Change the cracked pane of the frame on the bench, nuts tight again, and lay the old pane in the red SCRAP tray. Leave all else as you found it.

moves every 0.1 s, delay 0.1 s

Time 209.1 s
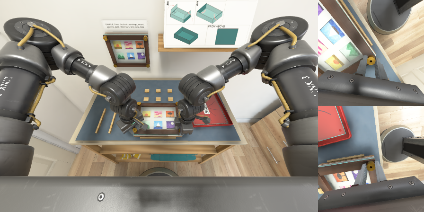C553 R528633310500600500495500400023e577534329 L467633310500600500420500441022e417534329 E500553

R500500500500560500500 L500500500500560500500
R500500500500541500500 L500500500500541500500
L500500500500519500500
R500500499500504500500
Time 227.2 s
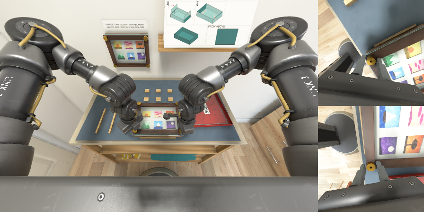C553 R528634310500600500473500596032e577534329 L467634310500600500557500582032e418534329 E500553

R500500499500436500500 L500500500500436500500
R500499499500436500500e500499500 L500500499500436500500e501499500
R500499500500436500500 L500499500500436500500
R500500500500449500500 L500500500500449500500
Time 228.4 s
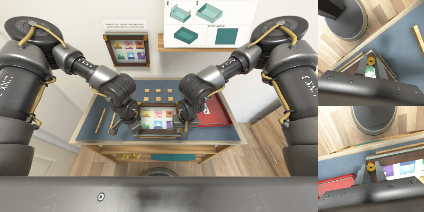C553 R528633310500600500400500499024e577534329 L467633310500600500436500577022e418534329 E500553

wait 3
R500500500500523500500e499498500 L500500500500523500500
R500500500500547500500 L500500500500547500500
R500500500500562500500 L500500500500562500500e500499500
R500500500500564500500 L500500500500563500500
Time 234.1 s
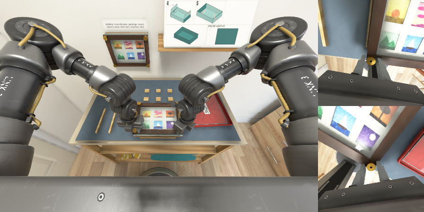C553 R528634310500600500562500579032e577534329 L467634310500600500600500502032e418534329 E500553

R500500500500436500500 L500500500500436500500
R501500500500436500500e501499500 L499500499500436500500e500498500
R501500500500436500500 L500500500500436500500
R500500500500436500500 L500500500500437500500
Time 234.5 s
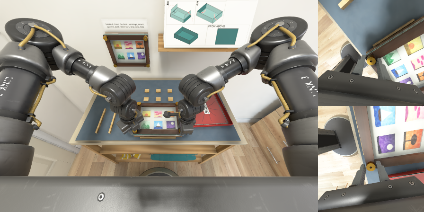C553 R528634310500600500483500598032e577534329 L467634310500600500565500576032e417535329 E500553

R500500500500436500500e500499500 L501500500500436500500
R500500500500436500500 L500500500500436500500
R500500500500436500500 L500500500500436500500e502497500
R500500499500436500500 L500500500500436500500
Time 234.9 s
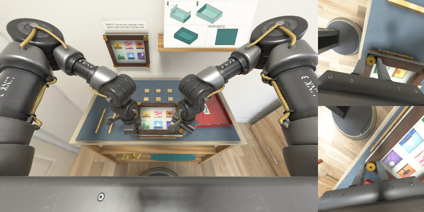C553 R528634310500600500410500544032e576534329 L467634310500600500477500597032e418535329 E500553

R500499500500449500500 L500499500500448500500
R500499500500471500500 L500500500499471500500
R500500500
L500500500500499500500
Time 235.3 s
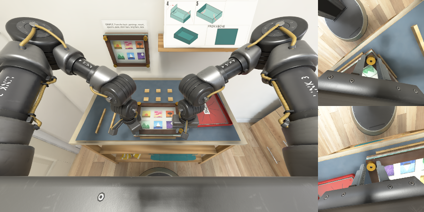C553 R528634310500600500400500499032e577534329 L467634310500600500436500577032e418534329 E500553

R500500500500500500468 L500500499500500500468
hold
hold
hold
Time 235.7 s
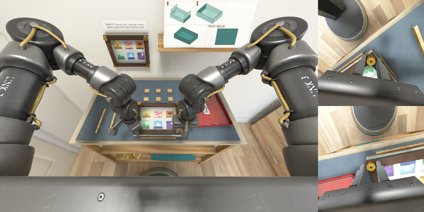C553 R528634310500600500400500498024e577534329 L467634310500600500436500577023e418534329 E500553

hold
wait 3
R500500500500524500500e497497499 L500500500500523500500
R500500500500547500500 L500500500500547500500
R500500500500562500500 L500500500500562500500e500498500
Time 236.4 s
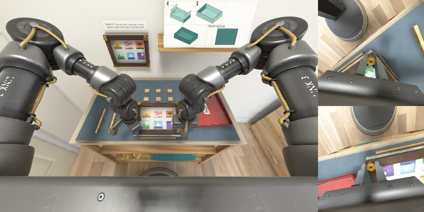C553 R528634310500600500400500506024e577534329 L467634310500600500442500581022e418534329 E500553

R500500500500563500500 L500500500500563500500
R500500500500564500500 L500500500500564500500
R500500500500564500500e499500500 L500500500500564500500
R500500500500564500500 L500500500500564500500
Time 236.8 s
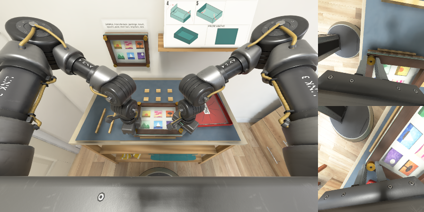C553 R528634310500600500436500577024e577534329 L467634310500600500520500598022e418534329 E500553

R500500500500563500500 L500500500500563500500e500498500
R500500500500564500500 L500500500500564500500
R500500500500564500500 L500499500500564500500
R500500500500564500500e500499500 L500499500500564500500e499499500
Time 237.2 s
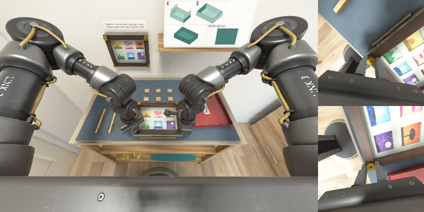C553 R528634310500600500515500599024e577534329 L467634310500600500586500551022e418534329 E500553

R500500500500564500500 L500499500500564500500
R500500500500563500500 L500499500500564500500
R500500501500563500500e501500500 L500499500500563500500e500499500
R500500501500564500500 L500499500500563500500
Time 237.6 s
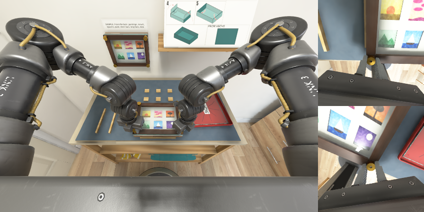C553 R528634310500600500584500555024e577534329 L467634310500600500595500470022e418535329 E500553

R500500501500564500500 L500499500500563500500
R500500501500564500500e500499500 L500499500500564500500e500499499
R500500501500563500500 L500499500500564500500
R500500501501564500500 L500499500500565500500
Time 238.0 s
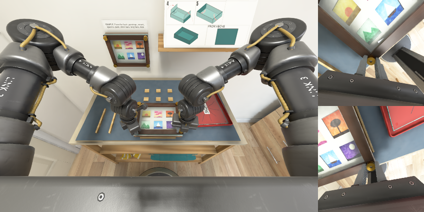C553 R528634310500600500597500475024e577534329 L467634310500600500542500409022e418535329 E500553

R500500499500565500500 L500499500500565500500e500499500
R499500499500564500500 L500499500500565500500
R499500500500565500500e499499500 L499500500500566500500
R500500500500565500500 L500500500500566500500
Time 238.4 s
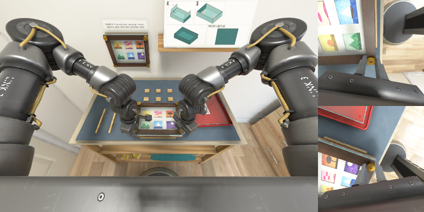C553 R528634310500600500538500407024e577535329 L467634310500600500452500412025e417535329 E500553

R500500500500561500500 L500500500500561500500
R500500500500541500500 L500500500500541500500e501498500
R500500500500520500500 L500500500500520500500
hold
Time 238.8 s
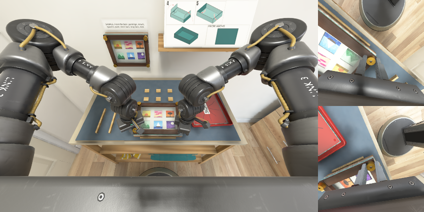C553 R528634310500600500475500403023e577535329 L467634310500600500409500458024e417535329 E500553

hold
hold
R500500500500501500517 L500500499500501500516
hold
hold
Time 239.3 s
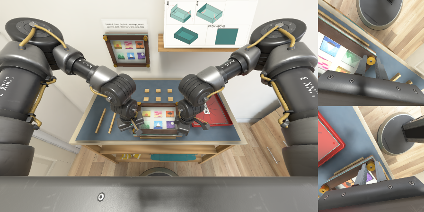C553 R528634310500600500471500404028e577535329 L467634310500600500407500462028e418534329 E500553

hold
hold
hold
R500491500 L500491500
R501482500500499500500 L499481500500499500500
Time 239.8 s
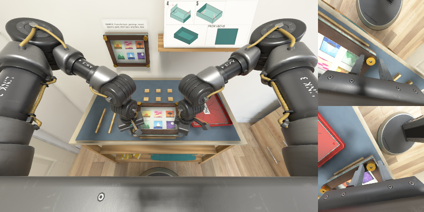C553 R528634310500600500470500405040e577534329 L467634310500600500407500463040e418534329 E500553

R504471500500496500500e507471492 L496471500500496500500
R510466499500491500500 L490466499500491500500
R522462500500480500500 L478462500500480500500
R534462500500470500500 L466462500500470500500
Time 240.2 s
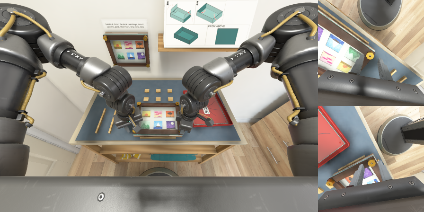C553 R529625310500600500475500403040e580526327 L465625310500600500409500458040e414526326 E500553

R542468500500463500500 L458468500500463500500e451470471
R543475499500462500500 L457475500500462501500e452478471
R536483499500468499500 L464483500500468501500e461487476
R525490500500477499500 L476490500500478500500e473494483
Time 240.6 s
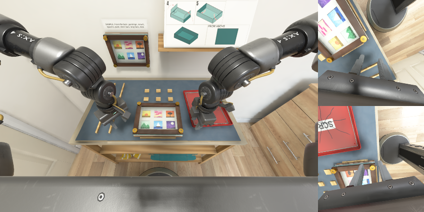C553 R544612310499600500519500402040e599516318 L451612310500600500436500423040e397515316 E500553

R513496501500488499500 L487496500500488500500
hold
R501500500
hold
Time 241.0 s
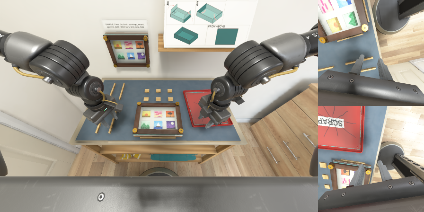C553 R551610310500600500539500408040e606515314 L444609310500600500453500412040e390513311 E500553

hold
hold
hold
hold
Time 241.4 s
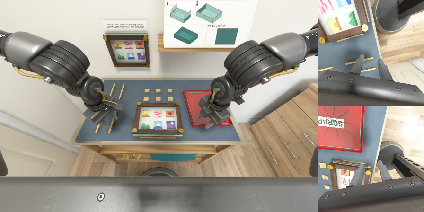C553 R550610310500600500538500408040e606515314 L444609310500600500453500412040e390513312 E500553

hold
hold
hold
hold
